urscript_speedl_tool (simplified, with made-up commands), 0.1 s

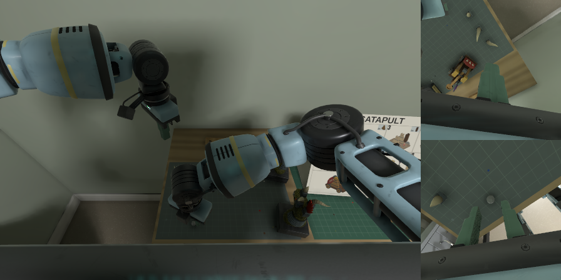R -55 590 218, 0 100 0, 89 0 -46, 32. L -129 378 375, -1 100 0, -66 0 75, 0. Base. Camera 643, 0 73 68, 100 0 0

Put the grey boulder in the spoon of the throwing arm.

right: speedl(in_tool([-0.001, -0.001, 0.050, 0.00, 0.00, 0.00]), a=5)
right: rq_move(181)
left: speedl(in_tool([0.000, 0.000, 0.000, 0.00, 0.00, 0.00]), a=5)
left: rq_move(255)
set_base([0.000, 0.000, 0.00])
